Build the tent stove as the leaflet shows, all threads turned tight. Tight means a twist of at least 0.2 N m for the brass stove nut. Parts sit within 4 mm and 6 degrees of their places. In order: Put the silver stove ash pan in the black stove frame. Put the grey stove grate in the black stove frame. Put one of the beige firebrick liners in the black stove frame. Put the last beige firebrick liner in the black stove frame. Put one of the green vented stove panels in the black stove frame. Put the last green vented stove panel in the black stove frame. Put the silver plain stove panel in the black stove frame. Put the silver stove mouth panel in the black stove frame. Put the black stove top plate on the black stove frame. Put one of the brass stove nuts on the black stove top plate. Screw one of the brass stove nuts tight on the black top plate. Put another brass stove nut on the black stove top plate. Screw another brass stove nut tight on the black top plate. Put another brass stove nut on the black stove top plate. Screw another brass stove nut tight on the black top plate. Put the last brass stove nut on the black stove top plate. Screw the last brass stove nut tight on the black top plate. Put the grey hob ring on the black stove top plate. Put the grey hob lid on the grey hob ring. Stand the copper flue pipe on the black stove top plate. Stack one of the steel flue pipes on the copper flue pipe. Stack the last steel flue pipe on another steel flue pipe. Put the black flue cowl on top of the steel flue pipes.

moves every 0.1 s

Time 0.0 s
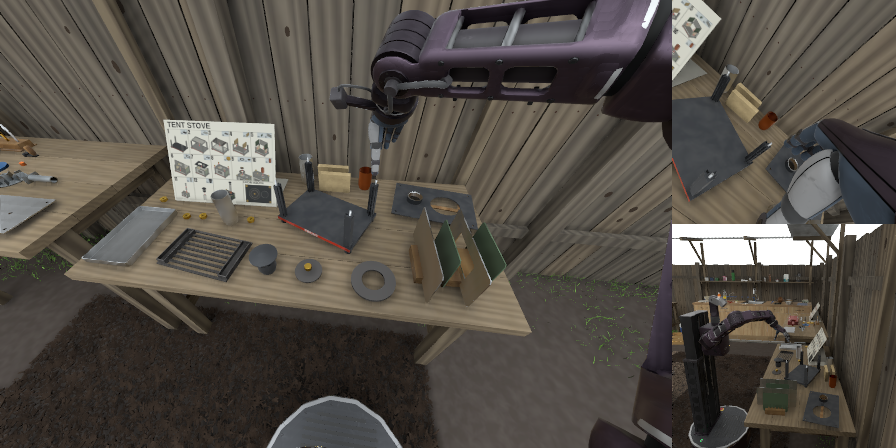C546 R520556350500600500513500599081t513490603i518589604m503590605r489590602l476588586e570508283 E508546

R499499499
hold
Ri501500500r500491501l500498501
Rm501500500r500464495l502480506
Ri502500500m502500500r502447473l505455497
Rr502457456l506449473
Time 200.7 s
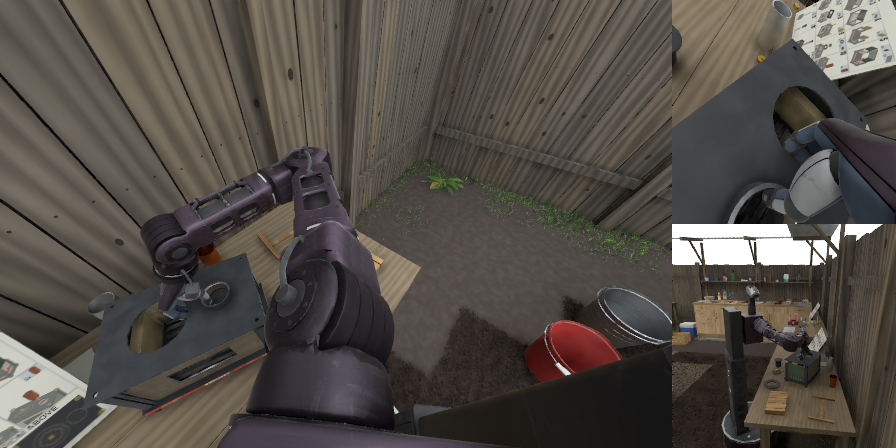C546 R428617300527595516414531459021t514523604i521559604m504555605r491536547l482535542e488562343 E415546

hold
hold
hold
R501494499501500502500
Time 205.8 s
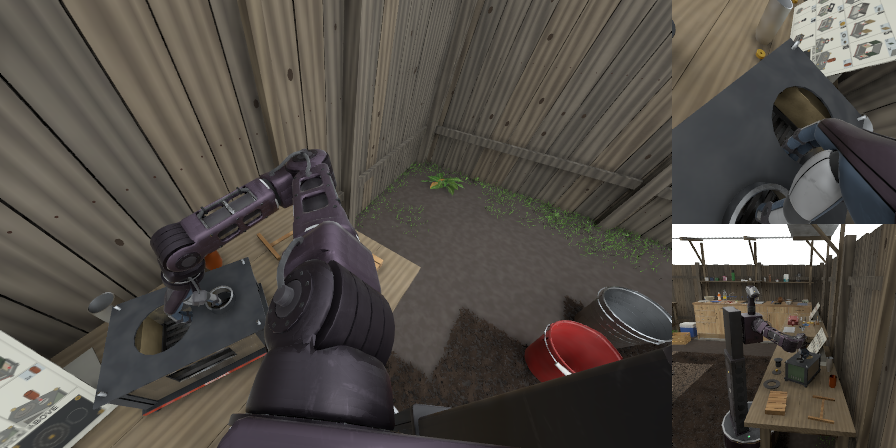C546 R428621300525595517413530461047t512509605i520569606m506569605r491534555l482533550e488564344 E415546

R500476499
R501479499
R501486499
hold
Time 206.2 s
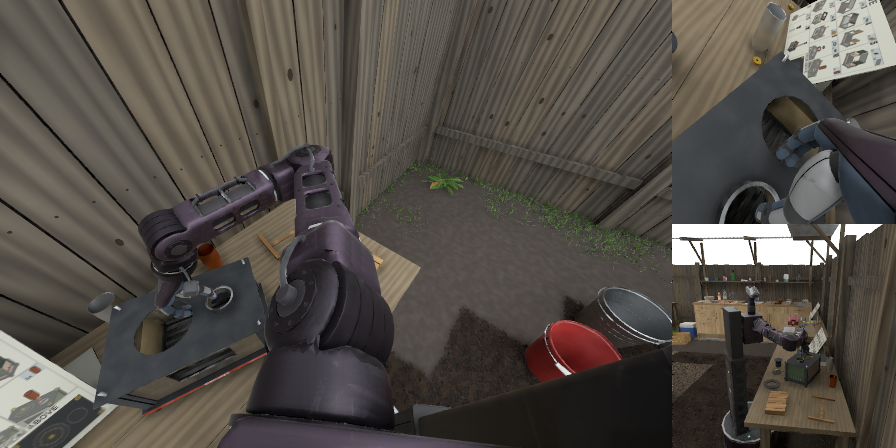C546 R428613300525595517413530461047t512509605i520569606m506569605r491534555l482533550e489561344 E415546

hold
R500500499
hold
Ri500501500
Rt500496500i499506501m499503500r500500503l501500501
Rt500489500i499513500m499510500r500501522l501498512
Rt501483499i498514499m498516500r498523543l499508532
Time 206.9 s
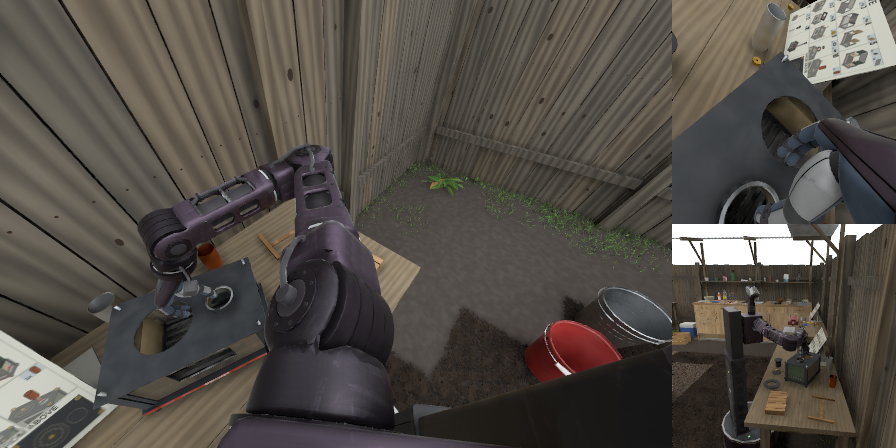C546 R428613300525595517413530461056t512505605i519576606m505573606r492533562l482531553e489561344 E415546

Rt501484498i498513498m498517500r497550541l495536539
Ri499508498r497550523l493554522
Rt500496499r501530505l496543504
Rr501513499l499522495
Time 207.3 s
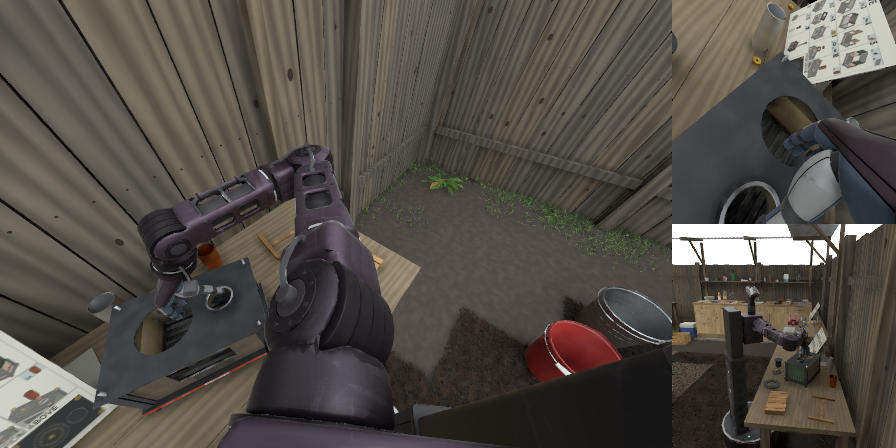C546 R428613300525595517413530461081t513490603i518588604m503589606r488580604l477573591e489561344 E415546

Ri500501500r501507499l500509496
R498499498t500511502i500491502m500493500r500496499l500493503
R492498493499500501500t500517501i500483501m500488499r500490499
R483495487498499503500m500489500r500490499
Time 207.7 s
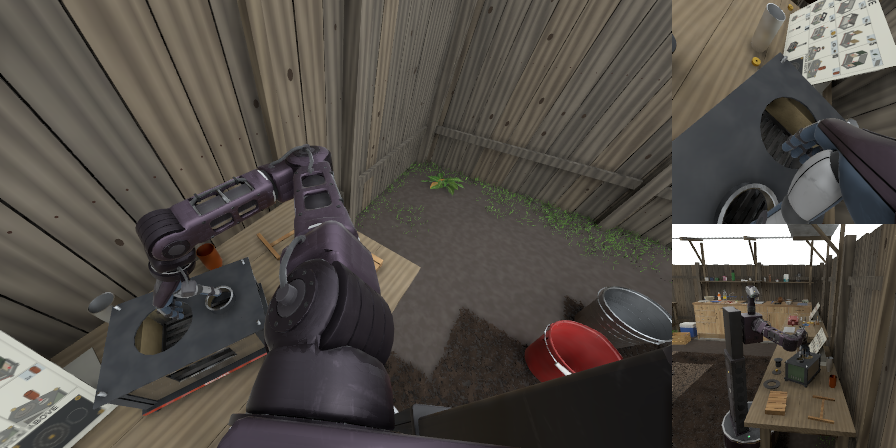C546 R427613299525595517413529461070t513499605i518579606m503583605r490582602l476579590e487562344 E415546

R472492479496498506500t500510500i500489500m500488500r500489500l501490502
R463489473494498509500t500506500m500488500r500488500
R457487469493498511500t500507500i500495500m500489500r500489500l500494500
R455487467492497512500i500495500m500495500r500495500l500496500
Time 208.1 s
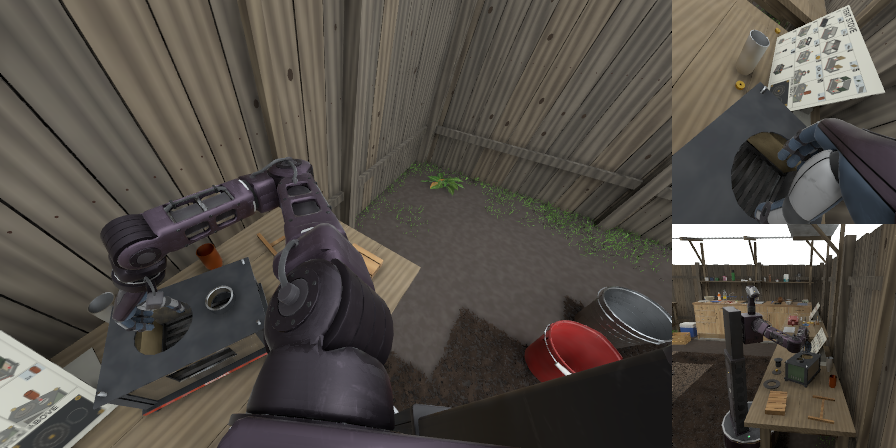C546 R413610290514598511411518457046t513510605i518568605m503568605r490568602l477569592e477568340 E415546

R457487468492497511500t499500500i500499500m500499500r500497500
R461489471493498510500t500509499i500495500m500497500r500499500
R470491478495499507500t500500499i500499500m500499500
R480494485497499504500t501511498i500493499m500496499e485502492
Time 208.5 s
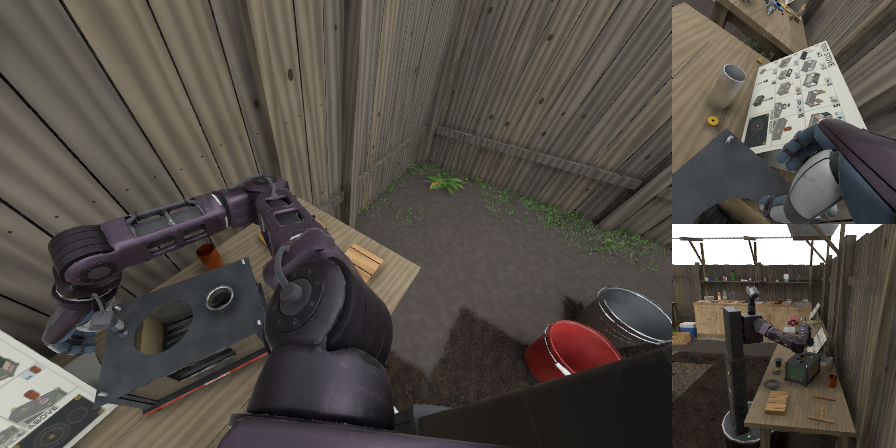C546 R398605279502600502412502453036t513516604i518564605m503565605r490565602l477567592e465573334 E415546

R491497492t500498501i500501500m500499500
Rm501500500
Rm500501500
Rt500498500i500501500m500501500
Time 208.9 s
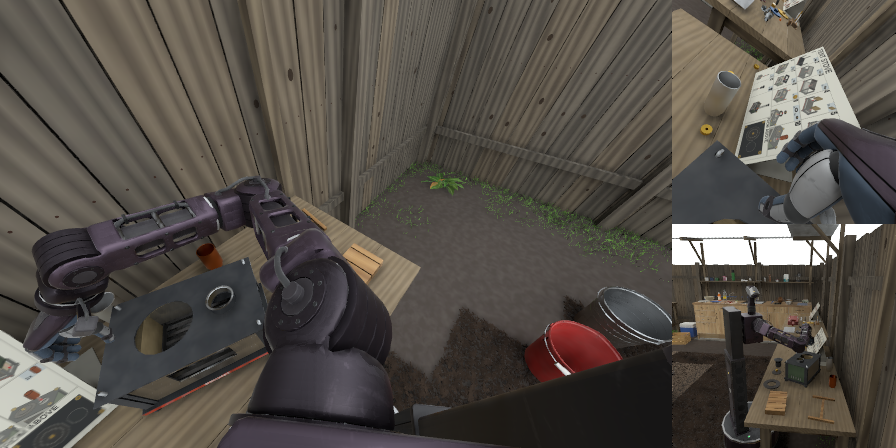C546 R395605277500600500412501453036t513515605i518564605m504564605r490565602l477567592e463573333 E415546

hold
B501502500
B504509500
B509518500
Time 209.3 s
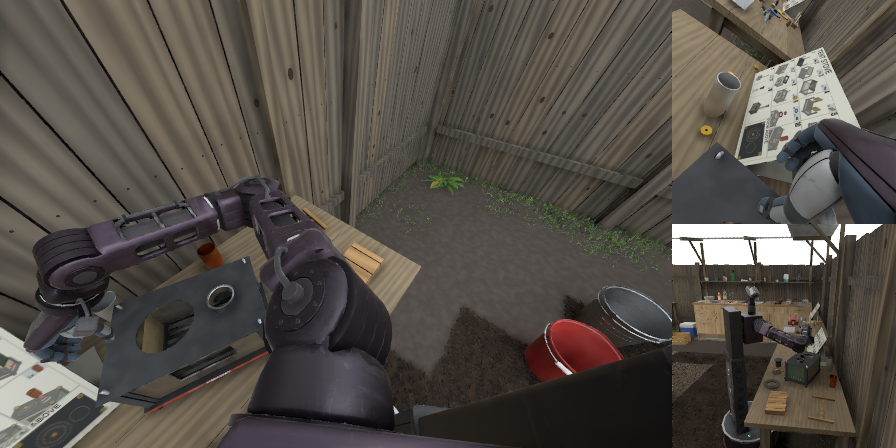C546 R395605277500600500412500453038t513514605i518565605m503565605r490565602l477567592e463573333 E415546

B514527500
B519535499
B522543499
R499500499 B525549499
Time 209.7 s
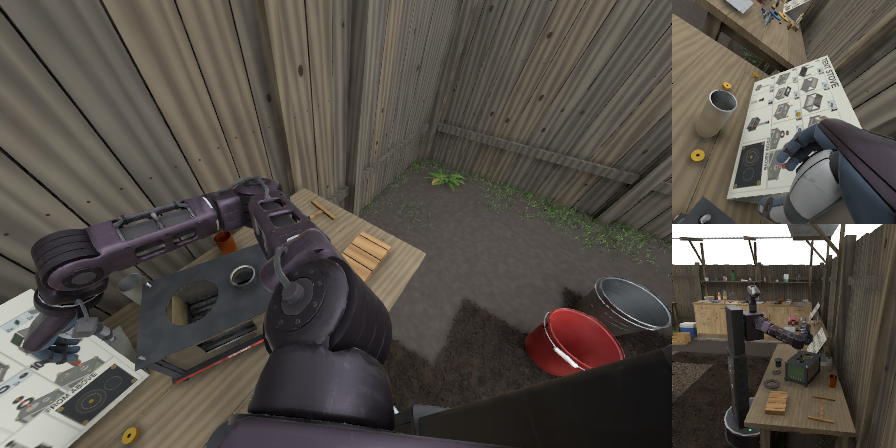C546 R395605277500600500412500453038t513514605i518565605m503565605r490565602l477567592e463573333 E415546

B528554500
B530558500
B532562499
B533563499
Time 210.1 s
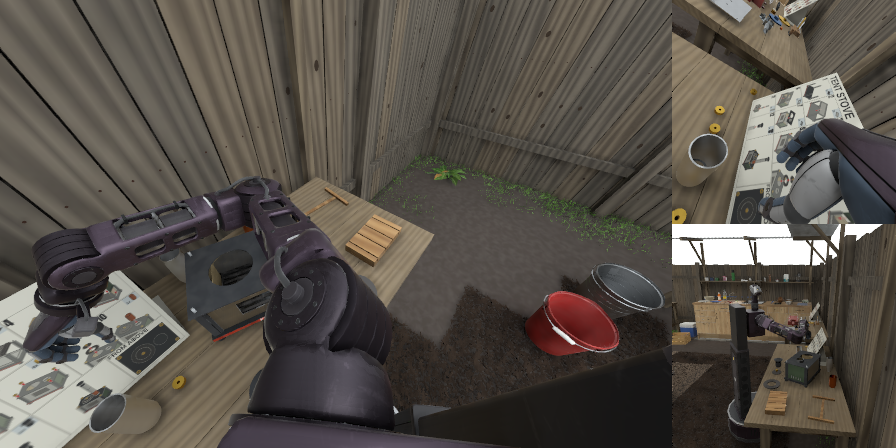C546 R395605277500600500412500453038t513514605i518565605m503565605r490565602l477567592e465573336 E415546

B533563499
B531562500
B530559499
B529555499
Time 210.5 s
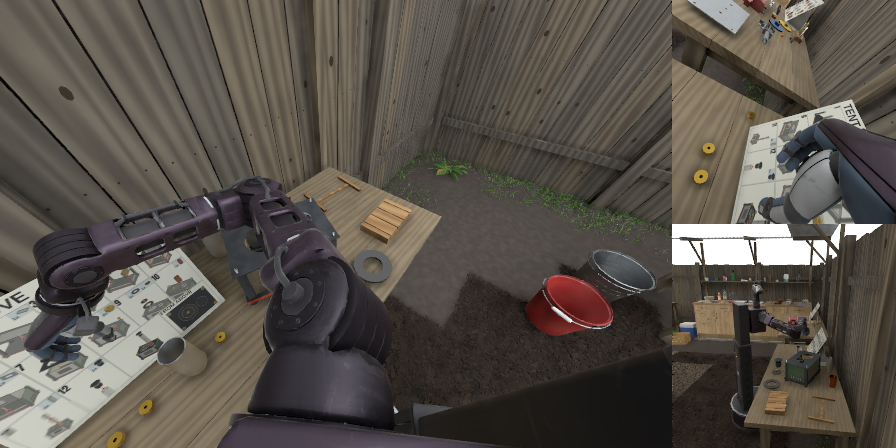C546 R395605277501600500412501453038t513514605i518565605m503565605r490565602l477567592e463573334 E415546

B527551499
B523545500
B519538500
B515530500
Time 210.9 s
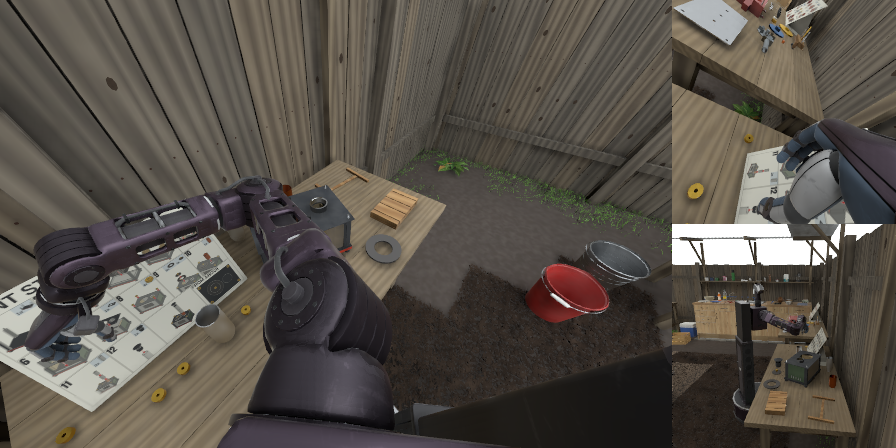C546 R395605278501600500412501453038t513514605i518565605m503565605r490565602l477567592e465573336 E415546

B511522500
B506512500
hold
hold
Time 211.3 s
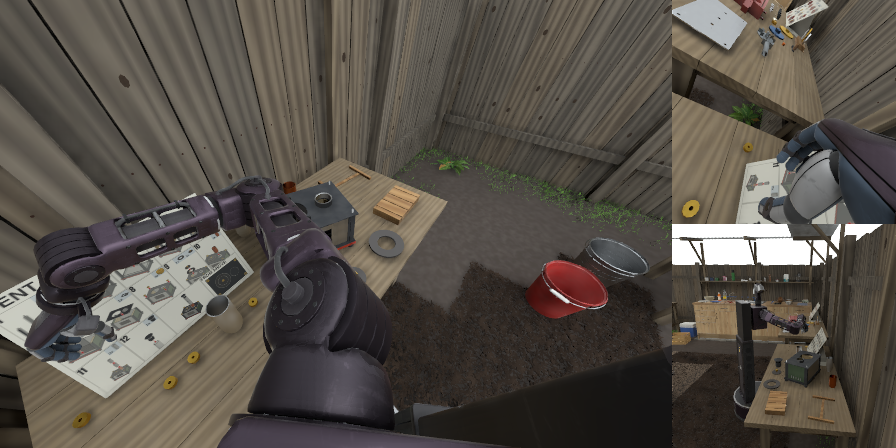C546 R395605278501600500412501453038t513514605i518565605m503565605r490565602l477567592e464573334 E415546

hold
hold
hold
hold
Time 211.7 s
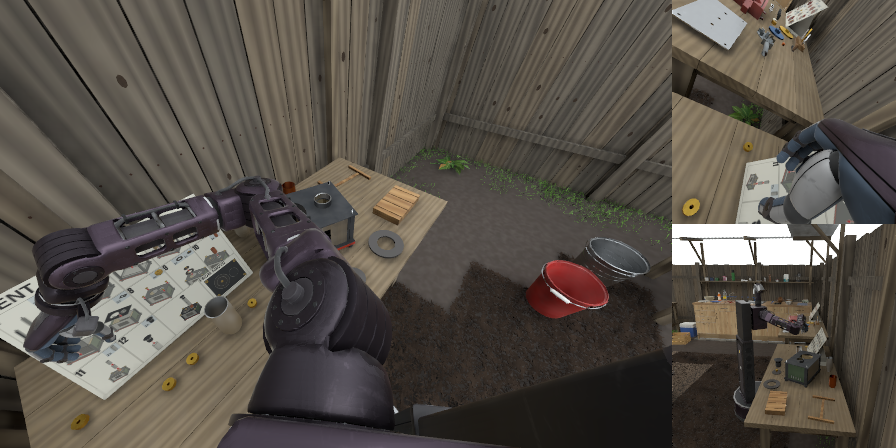C546 R395605277500600500412501453038t513514605i518565605m503565605r490565602l477567592e463573334 E415546

hold
hold
E504500
E522500
E550500
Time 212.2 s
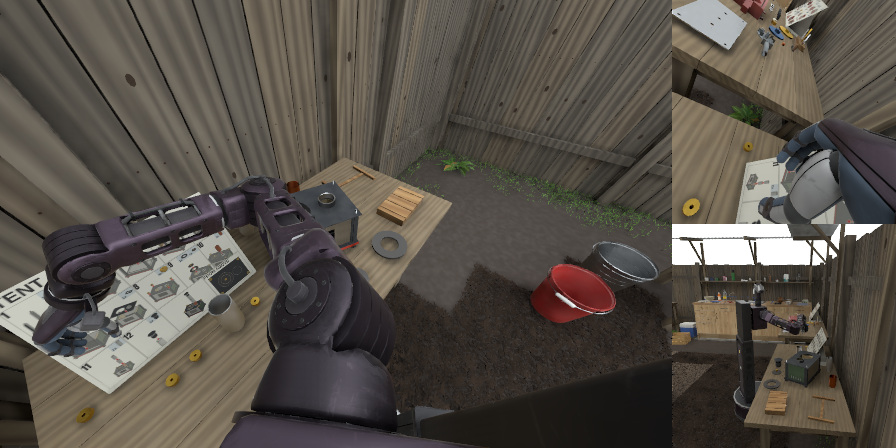C546 R397605282500600500410501457038t513514605i518565605m503565605r490565602l477567592e468573335 E417546

E583500
E614500
E638500
E652500
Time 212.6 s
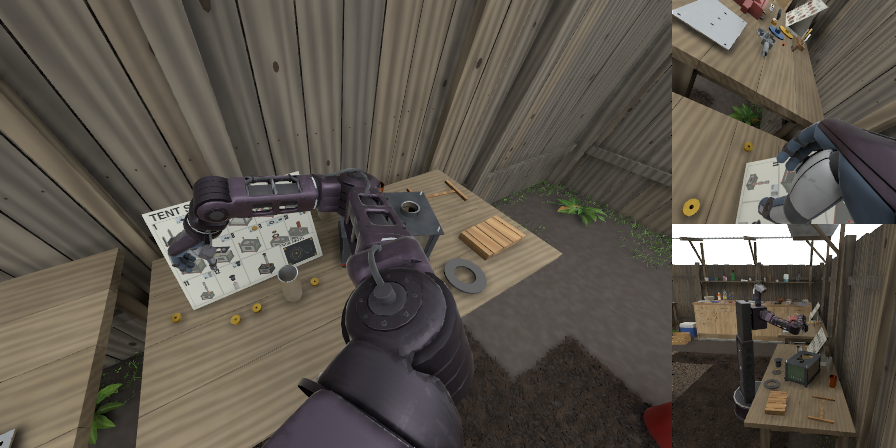C546 R433605323501600500400501502038t513514605i518565605m503565605r490565602l477567592e520573338 E444546

E654500
E646500
E627500
E599500
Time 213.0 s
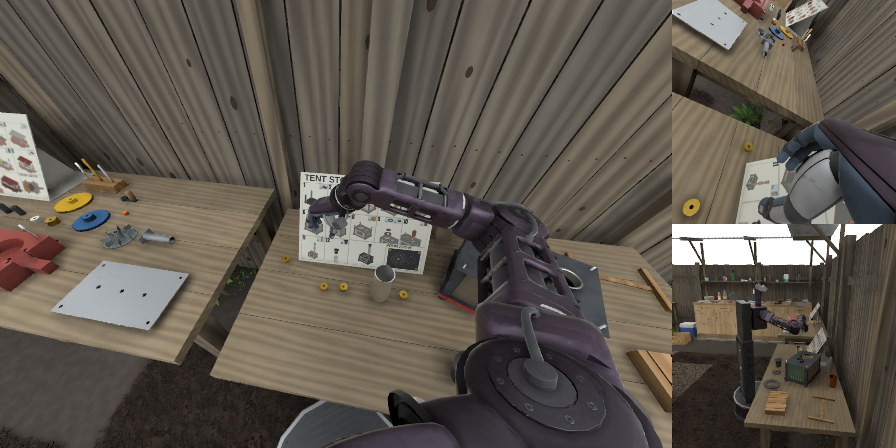C546 R492605344501600500416501554038t513514605i518565605m503565605r490565602l477567592e574573312 E476546

E564500
hold
hold
hold
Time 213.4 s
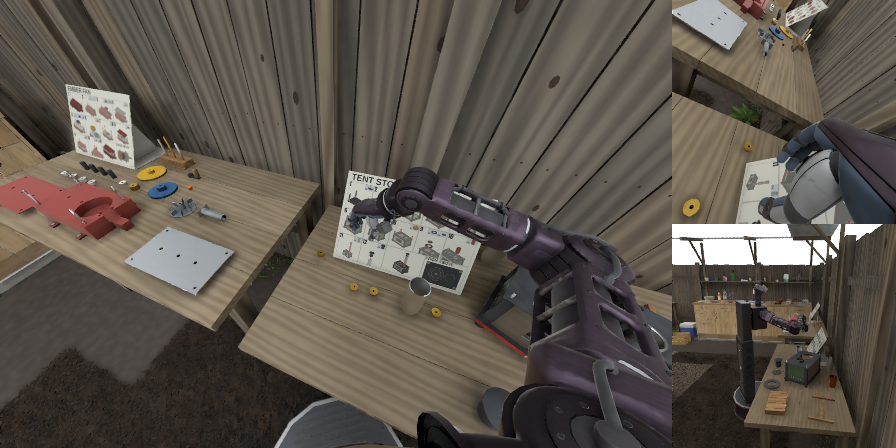C546 R518605343500600500429501571038t513514605i518565605m503565605r490565602l477567592e591573294 E488546

hold
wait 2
R493509504
R485520510
R475534518
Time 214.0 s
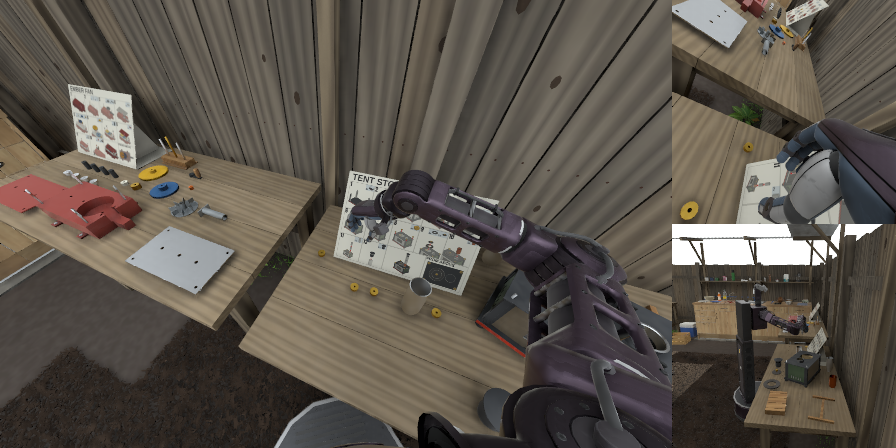C546 R516608345500600500430501571038t513514605i518565605m503565605r490565602l477567592e589575295 E488546

R468543524
R464550527
R463552528
R462554528
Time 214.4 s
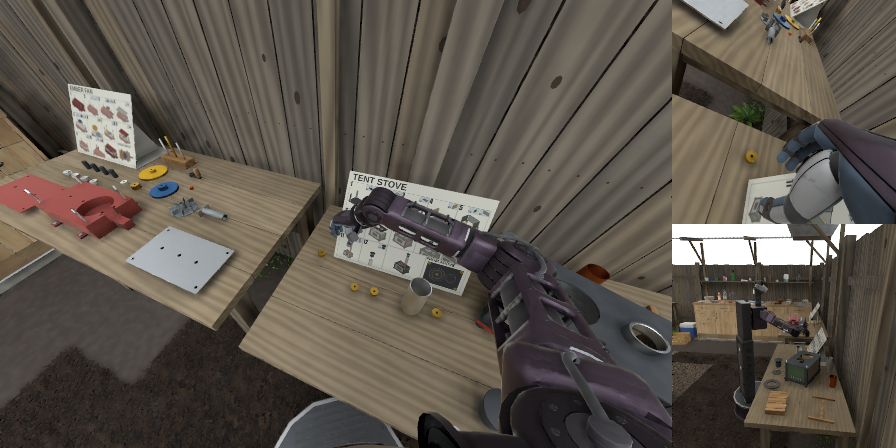C546 R503626355501600499430501571038t513514605i518565605m503565605r490565602l477567592e575585301 E488546

R463553528
R466547525
R471540521
R479528515
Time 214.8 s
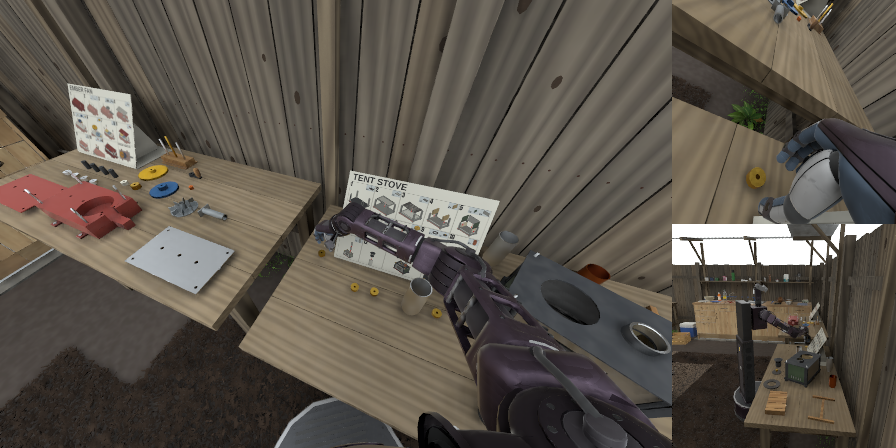C546 R490645365501600499430501571038t513514605i518565605m503565605r490565602l477567592e556593304 E488546

R487518510
R494508505
hold
hold
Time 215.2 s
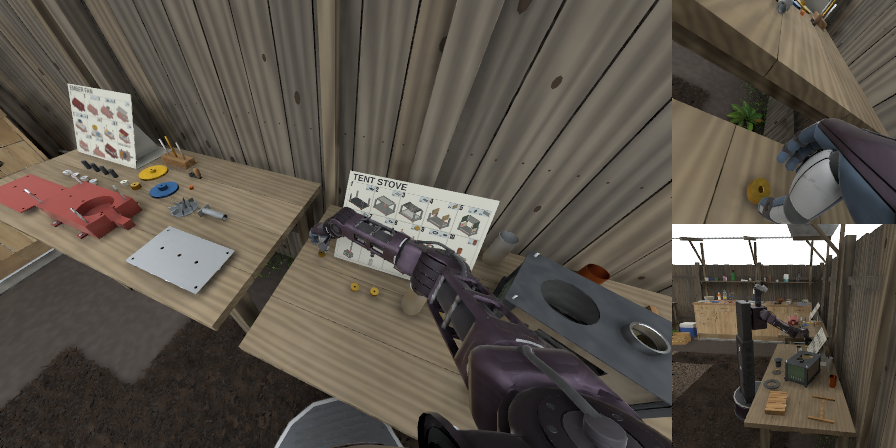C546 R487650368500600500430501571038t513514605i518565605m503565605r490565602l477567592e550594305 E488546

hold
hold
R500507499
R500514499
R500519499
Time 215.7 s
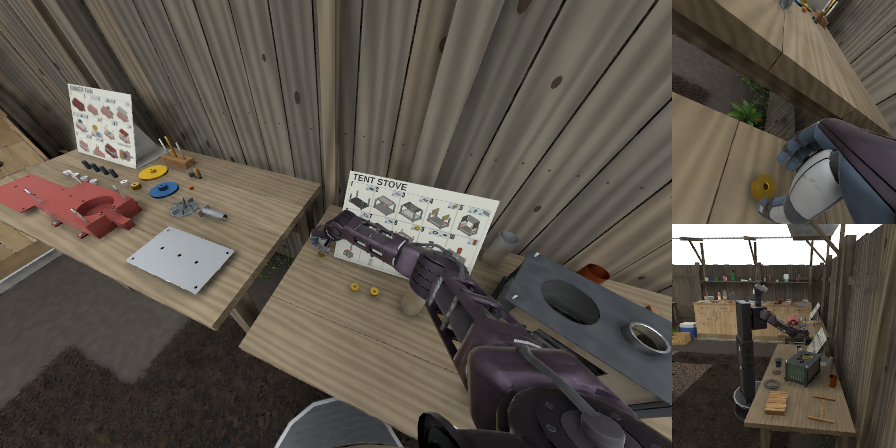C546 R487653368500600500430501571038t513514605i518565605m503565605r490565602l477567592e549595305 E488546

R500518499
R500515499
R500511499
R499506499501500500500
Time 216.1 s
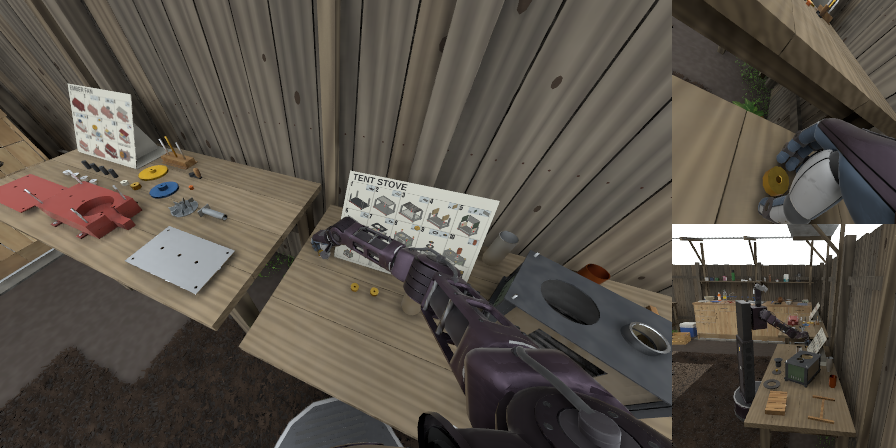C546 R488659368500600499430501571038t513514605i518565605m503565605r490565602l477567592e547597303 E488546

R499502499
hold
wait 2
Rt500506500i500494500m500494500r500494500l500495500
Rt500502500i500498500m500499500l500494500
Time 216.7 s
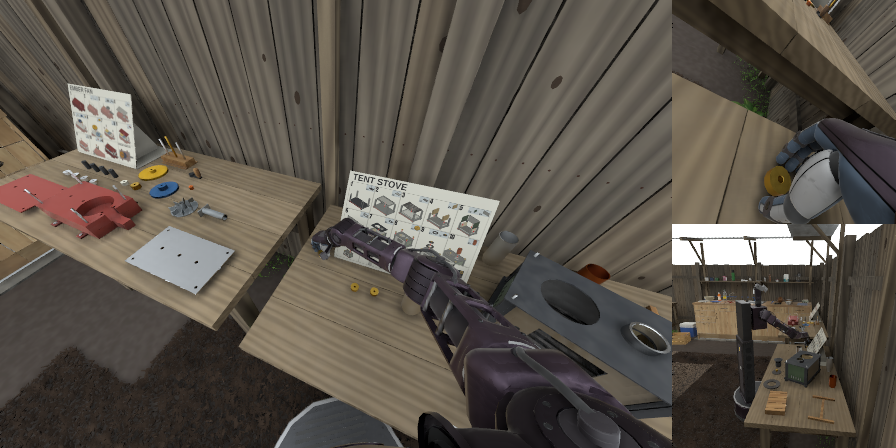C546 R487659368500600500430500571033t513516605i518562605m503562605r490562602l477564592e546597303 E488546

Rt500508499i500496500m500498500r500494500l500494500
Rt500505500i500495500m500495500r500495500l500496500
Rm500495500r500495500l500496500
Rt500503500i500495500m500495500r500496500l500496500
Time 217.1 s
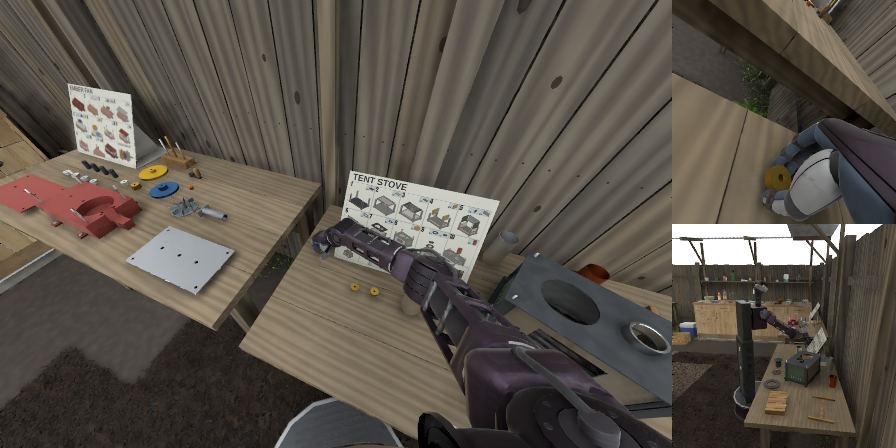C546 R487659368500600500430500571024t513521605i518557605m503558605r490556602l477559592e546597303 E488546

Rt500501500i500499500m500499500
Rt501507498i500496499m500499499r500497500l500496500
Rt501513496i500493498m500498499
Rt501507498i500496499m500499500
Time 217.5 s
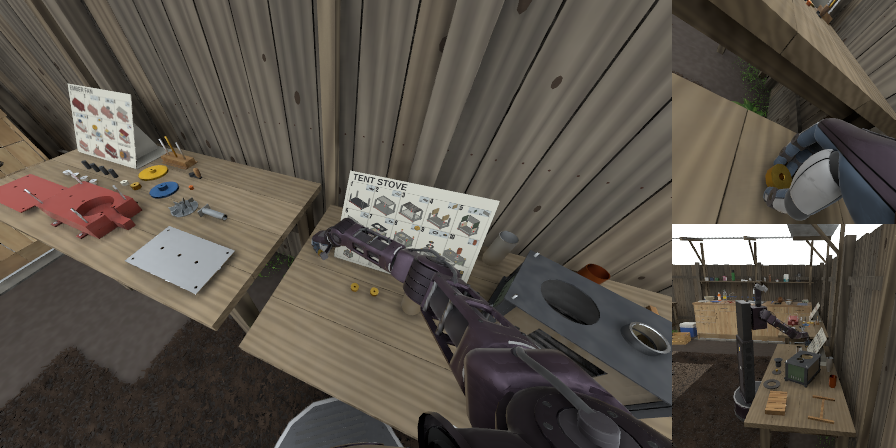C546 R487659368500600500430500571019t513525604i518557606m503556605r490552602l477554592e546597303 E488546

Ri499494499m500499500r500498500l500498500
Rt501507499i499492498m500498500
Rt501509498i499491498
Rt501508498i500493498
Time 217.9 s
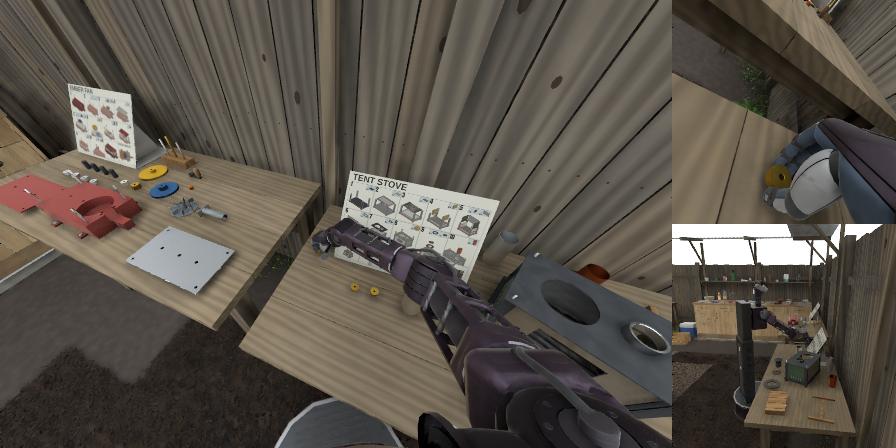C546 R487659368500600500430500571019t512524604i518556606m503555605r490551602l477553592e546597303 E488546

Rt501510497i500492498
Rm500498499
R499495499t502511497i499491498m500497499r500499500l500499500
R499486499
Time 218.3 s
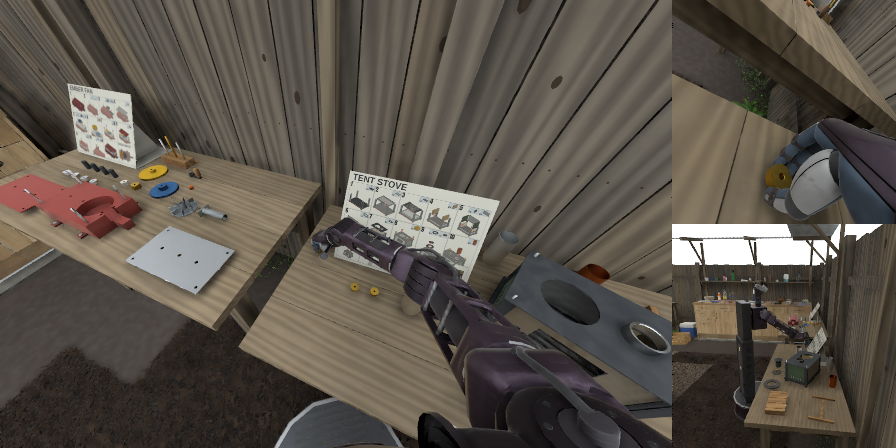C546 R487658367500600500430500571019t512524604i518556606m503555605r490550602l477552592e547597303 E488546

R500474499500497500500e512488506
R502465498500493500500
R509456495500486500500
R519446491500477500500
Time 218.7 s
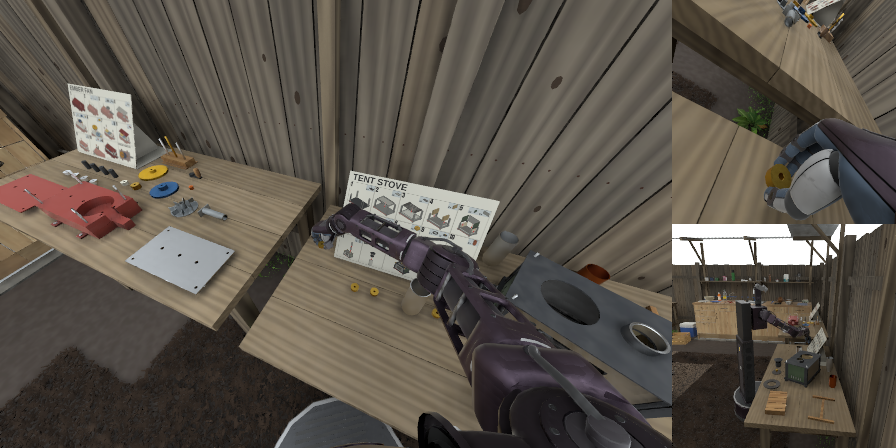C546 R490645366500600500421500562019t513524604i517556606m503555605r490550602l477552592e553592306 E488546

R533445485499470500500t502513497i500489497
R546451480499465501500t502515496m500497499
R555465475499465501500t502516495i500488496m500496499
R559475474500467501500t502515495i499488496
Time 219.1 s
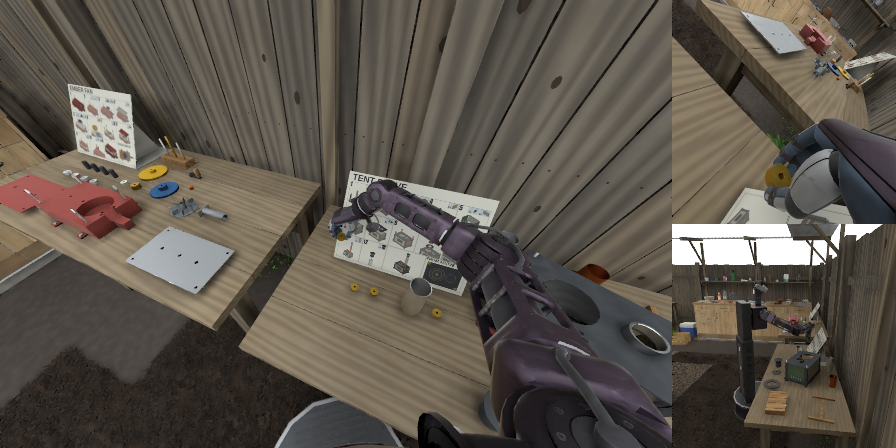C546 R508628359500600500402500522018t512525604i518556606m503554605r490550602l477552592e569583305 E488546

R553485476500473500500t502513496i499489497m501497499
R541491481499482500500i499490497m501498499
R526495487499490500500t502512497
Rt502511497
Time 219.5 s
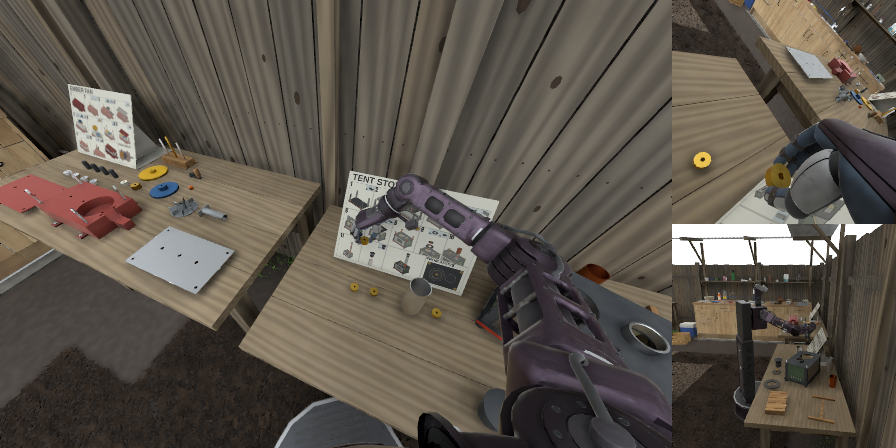C546 R522624353499600500400499500018t512525604i518556606m504554605r490550602l477552592e580581300 E488546

Rt502507499i499492498m500499500
hold
Rt502508498
R500500499t501508498i499493498 B500500499
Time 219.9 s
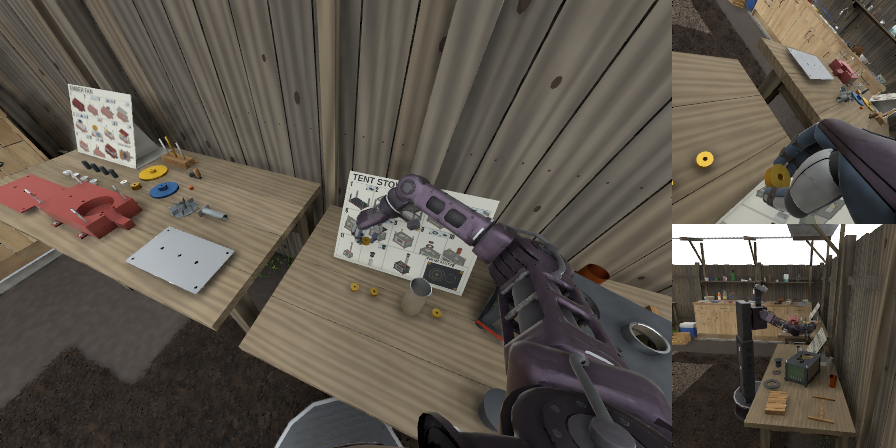C546 R522624352499600500400499500019t513524605i518556606m504554605r490550602l477552592e580580299 E488546

Rt501507498i499494498 B500500491
Rt501506498m500500499 B500499477
B500499460
Rt501508498i500493498 B501498446
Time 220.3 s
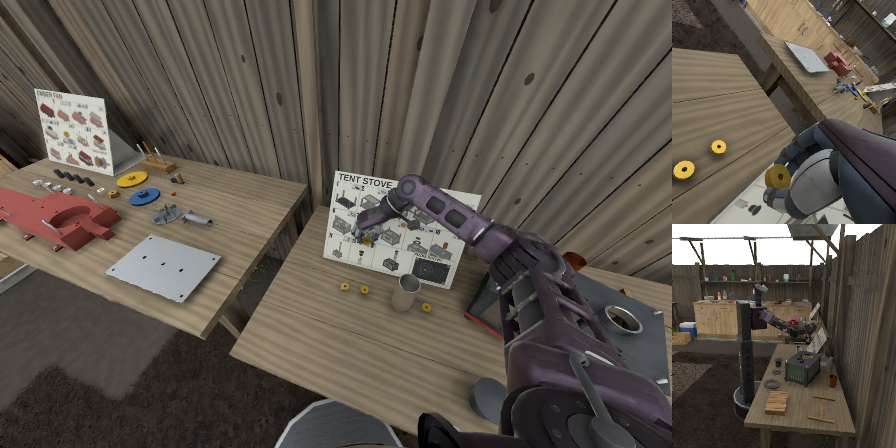C546 R522625352500600500400500500019t513523604i517556605m503555604r490550602l477552592e579580301 E488546

Rt502511497i500492498m500498500 B501498436
Rt502512497i500491498 B501498430
B501498428
B501498434
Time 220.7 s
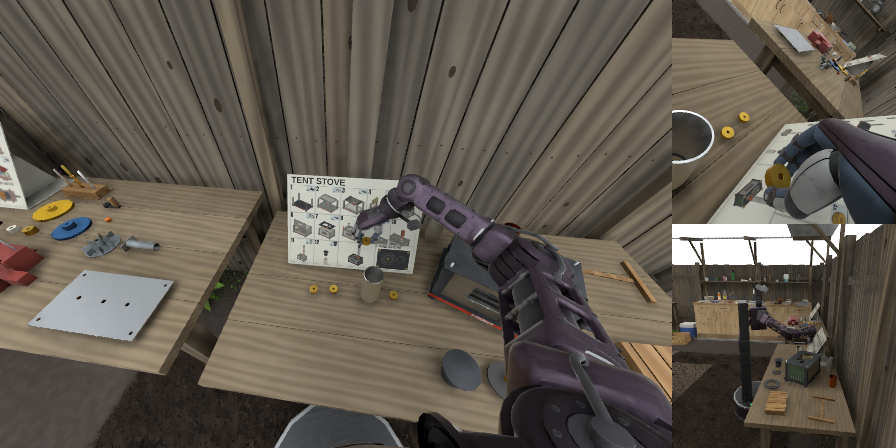C546 R522625352499600500400499500018t513524604i518556606m503554605r490550602l477552592e580581299 E488546

B500499442
B500499455
B500499471
Rt501510497m500498499 B501499487
